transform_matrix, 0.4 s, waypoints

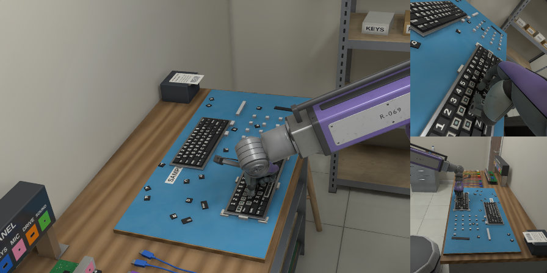R 519 -100 23, 9 -2 -100, -37 -93 -1, 0, tips 17 35 105, 19 59 105, 7 32 70, -8 29 64, -17 31 56. Base. Camera 570 942 872, 6 -84 -54, -100 -1 -8
matrix: 0.925 -0.368 0.094 0.519 -0.367 -0.930 -0.025 -0.100 0.096 -0.011 -0.995 0.023; gripper: 0.000; thumb: 0.017 0.035 0.105; index: 0.019 0.059 0.105; middle: 0.007 0.032 0.070; ring: -0.008 0.029 0.064; little: -0.017 0.031 0.056
base: 0.000 0.000 0.000

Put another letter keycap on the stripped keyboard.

matrix: 0.925 -0.368 0.095 0.520 -0.368 -0.930 -0.018 -0.101 0.095 -0.018 -0.995 0.027; gripper: 0.001; thumb: 0.017 0.031 0.105; index: 0.018 0.064 0.105; middle: 0.007 0.032 0.075; ring: -0.008 0.029 0.068; little: -0.017 0.031 0.058
